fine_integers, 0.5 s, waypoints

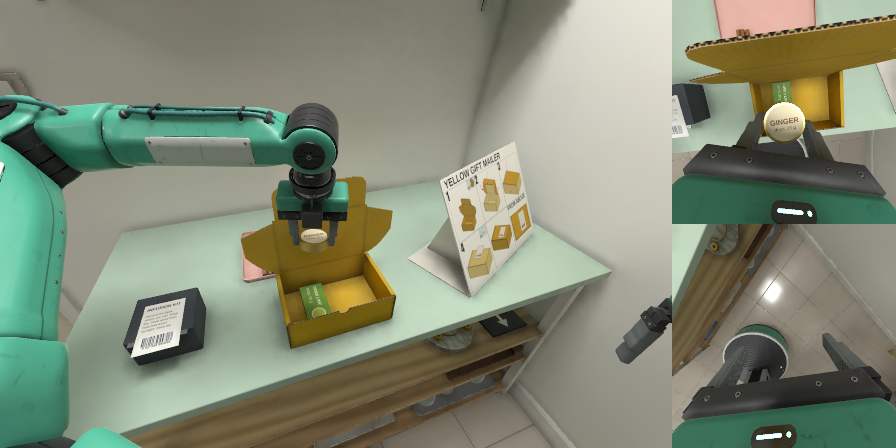R 487 -339 165, 0 0 -100, 0 -100 0, 110. L 509 215 222, 20 13 -97, 37 -93 -4, 56. Base. Head 21 34. Camera 137 31 538, 77 29 -57, 35 -94 0
48716,-33941,16461,-31404,1,33,11000,50881,21470,22197,-29826,-5675,-3409,5622,0,0,0,3585,5999

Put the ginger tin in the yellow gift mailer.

48713,-33956,16453,-31408,4,13,11000,52023,22474,9596,-28282,-9997,-4342,4369,-1,-1,-3,3580,5999
